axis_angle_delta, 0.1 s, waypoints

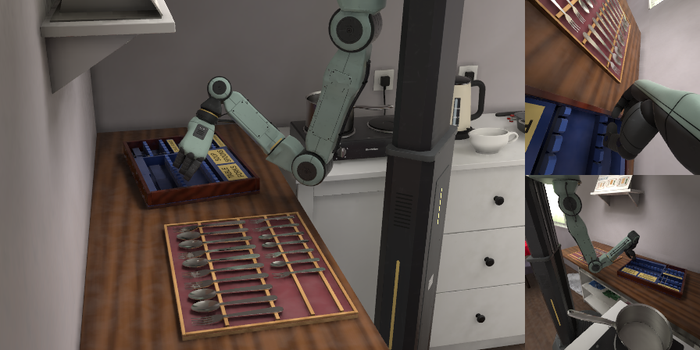R 511 154 79, 44 1 -90, -32 94 -14, 3, tips 22 40 129, 24 73 131, 8 52 89, -13 49 79. Base. Camera -508 1581 813, 44 -81 -39, -88 -48 0

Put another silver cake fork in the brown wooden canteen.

position: -6.6 3.8 -0.2; rotation: 0.09 0.00 1.00 3.0; gripper: 0.4; thumb: 0.0 0.0 0.0; index: 0.0 0.0 -0.1; middle: 0.0 0.0 0.0; ring: 0.0 0.0 0.0
base: 0.0 0.0 0.1
